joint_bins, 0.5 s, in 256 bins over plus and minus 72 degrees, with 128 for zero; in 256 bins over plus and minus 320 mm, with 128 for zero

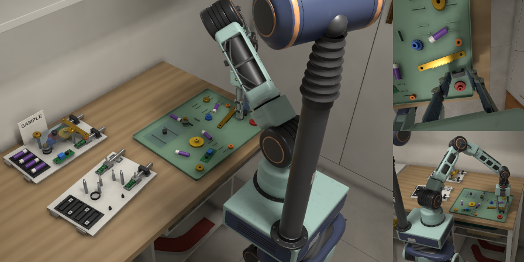R joints 11 51 -43 98 39 50 -77, 399 -345 40, -7 0 -100, 12 -99 0, 46. Torso joints 366. Base. Camera -357 794 1068, 50 -58 -64, -75 -66 0

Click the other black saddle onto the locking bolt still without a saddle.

128 129 128 128 128 128 128 48 128 128 128 128
